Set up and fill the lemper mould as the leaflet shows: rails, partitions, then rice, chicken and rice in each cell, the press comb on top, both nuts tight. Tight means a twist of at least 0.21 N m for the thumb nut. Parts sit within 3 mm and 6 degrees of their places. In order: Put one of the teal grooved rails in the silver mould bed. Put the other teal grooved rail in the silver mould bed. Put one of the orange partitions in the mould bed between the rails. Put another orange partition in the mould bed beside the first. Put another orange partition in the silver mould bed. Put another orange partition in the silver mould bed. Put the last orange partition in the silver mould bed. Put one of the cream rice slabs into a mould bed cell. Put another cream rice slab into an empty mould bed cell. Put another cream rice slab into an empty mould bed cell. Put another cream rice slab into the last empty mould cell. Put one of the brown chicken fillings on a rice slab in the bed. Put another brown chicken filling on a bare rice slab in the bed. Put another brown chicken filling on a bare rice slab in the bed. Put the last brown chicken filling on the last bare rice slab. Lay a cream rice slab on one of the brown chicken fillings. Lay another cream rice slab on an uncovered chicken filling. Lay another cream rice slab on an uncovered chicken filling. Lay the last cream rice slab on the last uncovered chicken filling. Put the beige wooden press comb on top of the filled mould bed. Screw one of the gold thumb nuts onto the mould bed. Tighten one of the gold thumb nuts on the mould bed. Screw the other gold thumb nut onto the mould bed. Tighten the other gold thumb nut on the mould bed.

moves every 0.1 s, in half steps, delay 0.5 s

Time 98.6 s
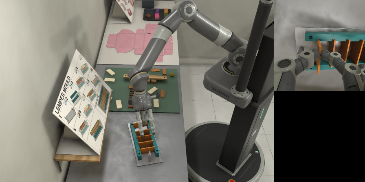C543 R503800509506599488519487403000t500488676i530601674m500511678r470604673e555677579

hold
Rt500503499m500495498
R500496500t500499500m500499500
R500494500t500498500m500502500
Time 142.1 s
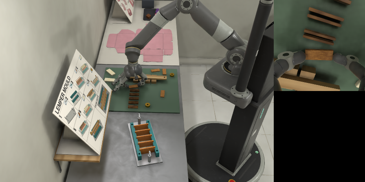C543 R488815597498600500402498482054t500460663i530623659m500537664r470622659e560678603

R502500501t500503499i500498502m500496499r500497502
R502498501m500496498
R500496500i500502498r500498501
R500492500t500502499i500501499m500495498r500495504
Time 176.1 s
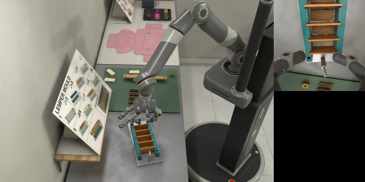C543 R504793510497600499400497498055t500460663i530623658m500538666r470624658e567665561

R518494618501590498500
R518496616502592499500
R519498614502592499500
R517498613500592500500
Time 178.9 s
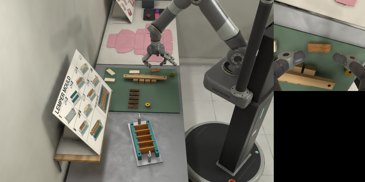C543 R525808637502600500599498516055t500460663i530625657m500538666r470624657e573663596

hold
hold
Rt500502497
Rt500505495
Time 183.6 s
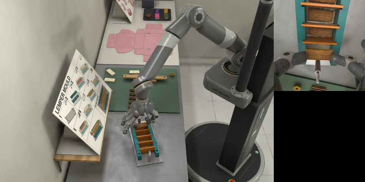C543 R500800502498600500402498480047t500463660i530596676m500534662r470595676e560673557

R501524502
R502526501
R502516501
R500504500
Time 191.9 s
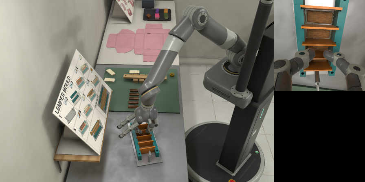C543 R502799492491600499402491481017t500479676i530624657m500519678r470625657e562672552

R502514501
hold
hold
R501504504t500497501
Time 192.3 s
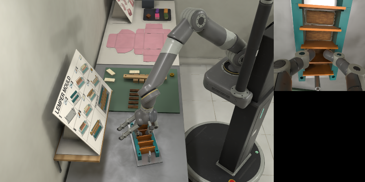C543 R502805492491600499402491481017t500479676i530624657m500519678r470625657e560675550

R500504508t500496501
R500504513500502500500
R500504513t500495502
hold
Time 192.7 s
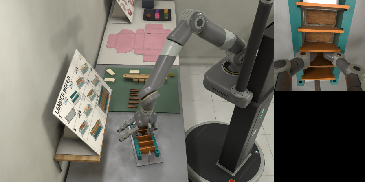C543 R502807492491600499402491481014t500481675i530624657m500519678r470625657e560675550

R501502504t500494502
R503498503
R504492501t500494502
R504494493
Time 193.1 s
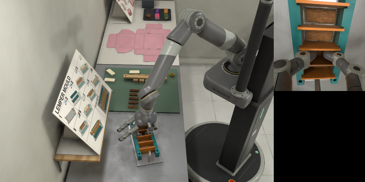C543 R502807494491600498402491482014t500481675i530624657m500519678r470625657e560675551

R506500485
R505508489
R504512495
hold
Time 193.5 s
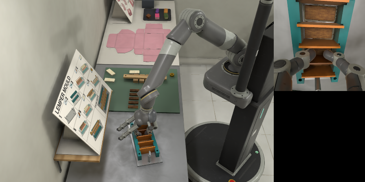C543 R502806494491600498402491482016t500479676i530624657m500519678r470625657e560674551

R504508501
R503506505
R504506509
R502506513
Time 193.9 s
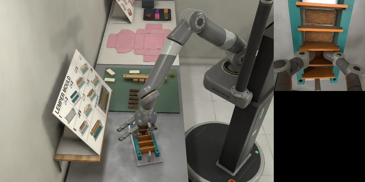C543 R502806492491600499402491482017t500479676i530624657m500519678r470625657e560675550

R502506515
hold
R502504507t500494501
R503498505
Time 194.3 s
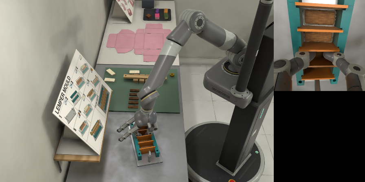C543 R502806493492600498402491482016t500480676i530624657m500519678r470625657e560675550

R503490503
R504478501t500494502
R502468501501500498500
R500466500502500486500t500498501
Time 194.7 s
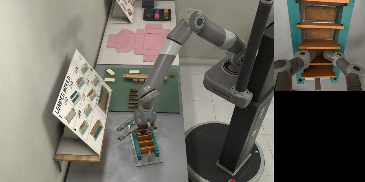C543 R502806494492600498402491482016t500480676i530624657m500519678r470625657e560675551

R497470503505500474500t500503499
R494478521504500478500t500505499
R491484537
R492490550t500503499
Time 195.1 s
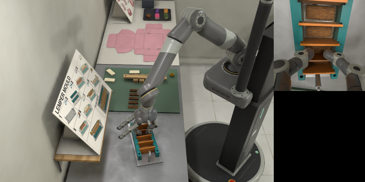C543 R502802495492600499402492482021t500474677i530624657m500519678r470625657e561673552

R491494552
R493498531
hold
R500500500
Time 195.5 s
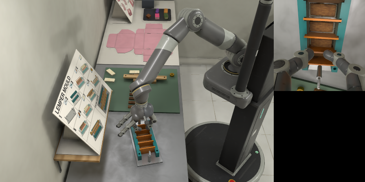C543 R501797499505600501402505482018t500477676i530625657m500519678r470625657e559675555

hold
hold
R502500501
R501496496t500505500m500495500
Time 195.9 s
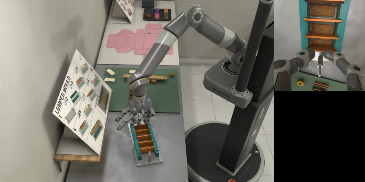C543 R500796506505600501402505482016t500479676i530625657m500519678r470625657e559673559

R503490490
R506490473m500495500
R511500449t500505500m500495500
R510514445t500505500m500495500
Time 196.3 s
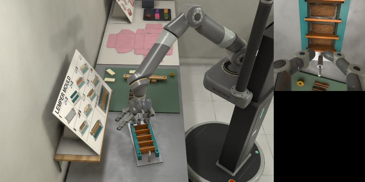C543 R500796506505600501402505482016t500479676i530625657m500519678r470625657e559673559

R506526464m500495500
R502522486t500505500m500495500e489516495
R501510496t500501500m500499500
Rt500503499i500498502m500494498r500498502
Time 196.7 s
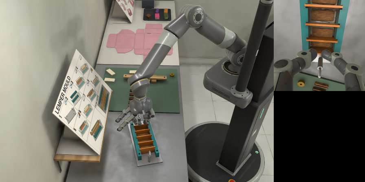C543 R502796498505600501402505482005t500485676i530625657m500513678r470625657e559674556

Rt500507497i500494506m500489495r500493506
Rt500509496i500493506m500485493
R500508500t500503499i500492506m500496498r500492506
R502522499500498500500i500492506r500492506
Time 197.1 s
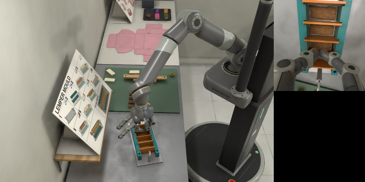C543 R502799494505600501402505482000t500488676i530625657m500509679r470625657e557677553

R502530499t500502499i500492506r500492506
R502528499t500502499i500493505r500493505
R500520500i500496502m500496498
R500516500t500502499i500499500r500499501
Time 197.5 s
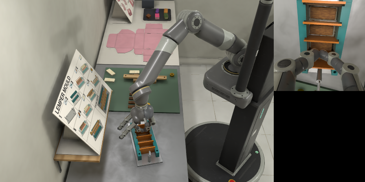C543 R502800494505600501402505482000t500489675i530618663m500507678r470618662e557677553

R500512500
Rr500501499
Rt500502499m500497499r500501499
R501500496t500505498m500492497
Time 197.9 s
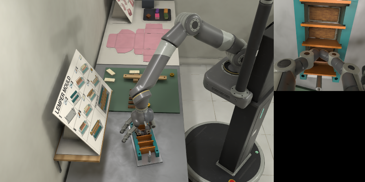C543 R502806494505600501402505481000t500488676i530609669m500508678r470610669e555680552

R502500492t500508496i500496503m500487494r500496502
R502500492i500493504r500493504
R502500494t500508497i500492505r500492505
Rt500508497i500492505r500492505
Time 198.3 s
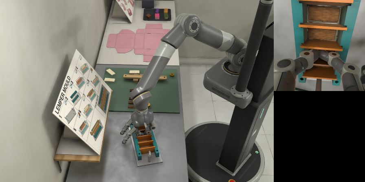C543 R502807494505600501402505481000t500488676i530610668m500508678r470610668e555681551

R502496501i500492504r500492504
R502490501
R500480500m500487495r500496502
R500470500t500502499i500494503m500496498r500493503
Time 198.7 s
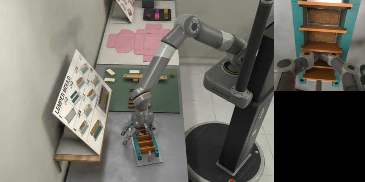C543 R503807493505600501402505481000t500489675i530604671m500507677r470605671e555681551

R500466500t500501499i500503499m500497499r500502499
R500468500i500508496m500497499r500508496
R495474515i500512494m500497499r500512494
R492482541i500510494r500510494
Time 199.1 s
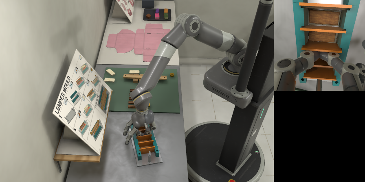C543 R503805493505600501402505481000t500489675i530596675m500507677r470597675e556680551

R489488559i500507496r500507496
R489492559i500505497r500505497
R491496543500500500500
hold
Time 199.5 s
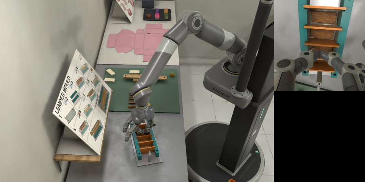C543 R502798495505600501402505481000t500488675i530604672m500508678r470603672e558677552

Ri500501499r500501499
R500500500
hold
hold
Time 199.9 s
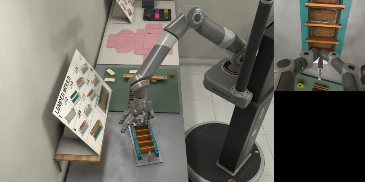C543 R500796505505600501402505481000t500488675i530609669m500508678r470609669e559673559

R500496506t500501500m500498499
R497490518t500491501i500504497m500508501r500504498
R490490543500502500500t500473502i500510493m500528502r500510493
R483496566t500467501i500512491m500540501r500512491
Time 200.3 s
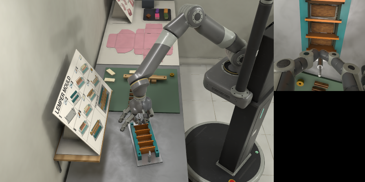C543 R500796506505600501402505481000t500488675i530610668m500508678r470610668e559673559

R475498593499504502500t500470500i500510492m500535500r500511491
R470498610499508502500t500478498i500506495m500520498
R465496619499512502500t500488499
R463498620499512502500r500501499
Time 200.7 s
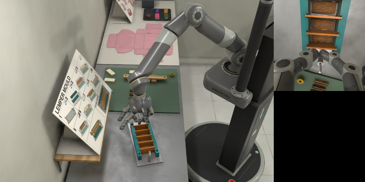C543 R499795510505600501402505481012t500481676i530614665m500516679r470614666e560672562

R460500622499512502500e499504560
R456500621499514502500e496510557
R451500619501514502500m500499500e494516550
R448500614501514502500
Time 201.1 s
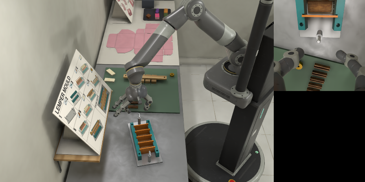C543 R492794533503600500401503487075t500451676i530624657m500549678r470624657e561670573

R442502612501514504500
R438502611501514504500
R436506611501514502500
R433508607501514502500
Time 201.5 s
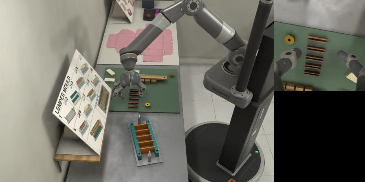C543 R483794560502600500400502497078t500449676i530624657m500550678r470625657e561672585

R429512606501512504500
R429514600501510504500
R439516588501508502500
R450518571
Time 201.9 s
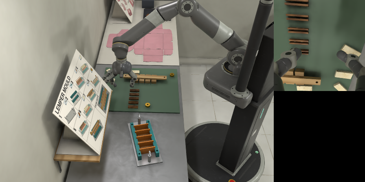C543 R470795584500600500400500508077t500449676i530624657m500549678r470625657e556679594

R466518546501502502500
R478518527
R488510511
hold
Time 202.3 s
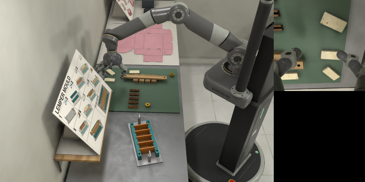C543 R455798606499600500401499516077t500449676i530624657m500549678r470625657e548695600

Ri500502498
R500500500
R500502500i500503497
R501516498i500503498
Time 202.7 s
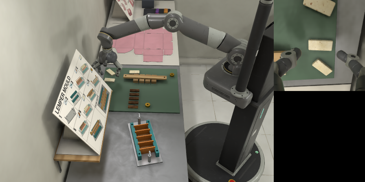C543 R449801613498600500401498516077t500449676i530623658m500549678r470625657e545705601

R501530498
R500540500
R500538500i500503497
R500530500
R500520500i500503497
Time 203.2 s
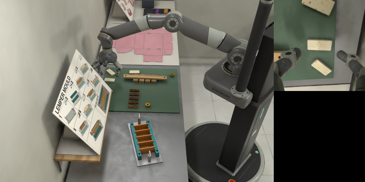C543 R450802613498600501401497516077t500449676i530623658m500549678r470625657e545705601

R500512500
Ri500503497
hold
hold
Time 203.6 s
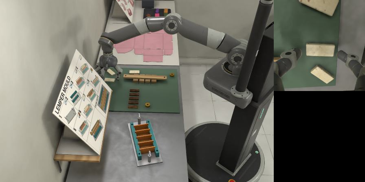C543 R450811613497600501401497516077t500449676i530624657m500549678r470625657e544708602

Rt500508500i500501499m500492500
Rt500502500i500500501m500497500r500499501
Rt500506499i500496504m500493499r500495505
Rt500507499i500493506m500493499r500493506
Ri500493506r500493506
R500502500499500502500t500507500i500492506m500494500r500492506
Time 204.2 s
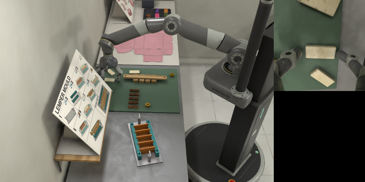C543 R450811613498600500401498516077t500449676i530624657m500549678r470625657e544709602

Rt500507500i500492506m500494500r500492506
Ri500492506r500492506
R498500499i500492505m500493499r500492505
Rt500507499i500493504r500494504
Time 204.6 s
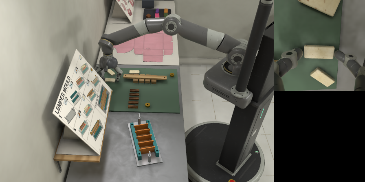C543 R450812613498600500401498516065t500453675i530619662m500541677r470619662e543709602

R498492499i500495503
R500482500i500494503r500496502
R506464495
R515448484
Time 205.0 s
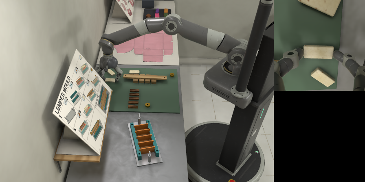C543 R450811613498600500401498516063t500454676i530611668m500540678r470611668e544709602

R532438461i500498501m500493499r500497501
R552438436500498500500e541406489
R568444418501494498500e549402483
R575454407501492498500
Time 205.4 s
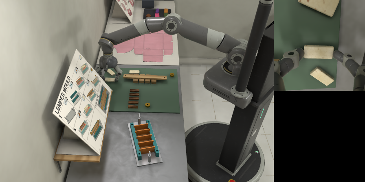C543 R450809613497600500401497516062t500455676i530603672m500540678r470605672e545706602

R575464401499492498500
R574472397499492498500
R572478396499492498500
R569482393501490498500
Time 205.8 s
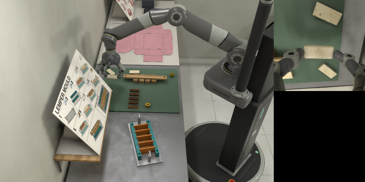C543 R458796603496600500401496515061t500455675i530601673m500540678r470601673e553686599

R564486389501488498500
R560490386499488498500
R557494385499490498500
R551498384499490498500
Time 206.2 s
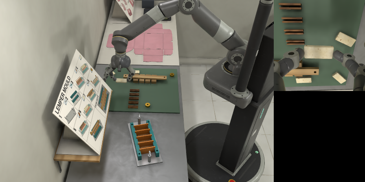C543 R474789581496600500400496509061t500455675i530601673m500540678r470601673e563670591

R545500382500488500500
R539504380500488500500
R535504375498488499500e488508455
R528506375499488498500e484516454
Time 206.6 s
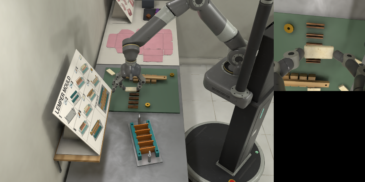C543 R488786556497600500400497501061t500455675i530601673m500540678r470601673e569662581

R524510376500490500500e481522444
R523512373500492500500
R518514374498492499500
R513518377498492501500
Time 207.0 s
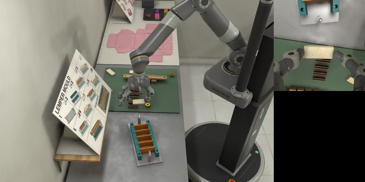C543 R498786530497600500400497492061t500455675i530601673m500540678r470601673e569662571

R512522387499494502500
R512524403500496500500
R506526431
R502526459498498501500
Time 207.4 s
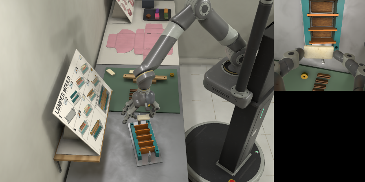C543 R503789502498600500401498485061t500455675i530601673m500540678r470601673e564668557

R501518482
R502508494
hold
hold
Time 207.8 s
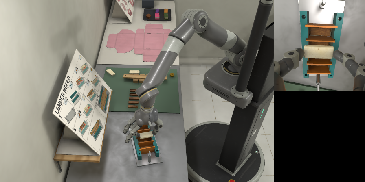C543 R505794478498600500402498481061t500455675i530601673m500540678r470601673e561677544

hold
hold
R500506500
R500516500
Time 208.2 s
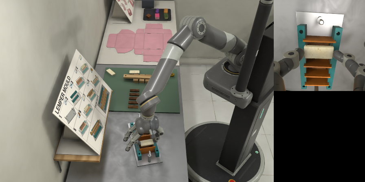C543 R505797474498600499402498480061t500455675i530601673m500540678r470601673e560679542

R498524499
R498526499
R500516500
R502504501
hold
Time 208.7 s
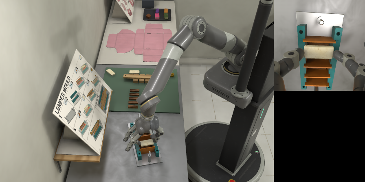C543 R505798474498600499402497480061t500455675i530601673m500540678r470601673e559679542

hold
Rt500504500m500494499r500499500
Rt500501500m500498500r500499500
Rt500499500m500501500r500501500
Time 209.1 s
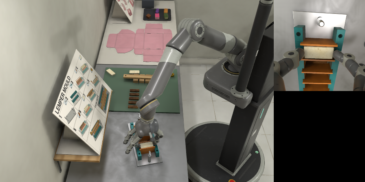C543 R505802474498600499402498480061t500456675i530601673m500540678r470601673e558681541

Rt500498500m500502500r500501500
Rt500497500m500503500
Rt500495500m500504500
Rt500495500i500512493m500507500r500511493
Ri500518489r500516490
Ri500518488r500519488
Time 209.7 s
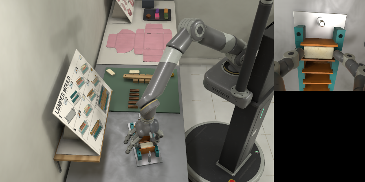C543 R505802474498600499402497480064t500455676i530601673m500541678r470601673e558681541

Ri500513490r500514490
Ri500508493r500508493
Rr500504496
R500496500r500503498
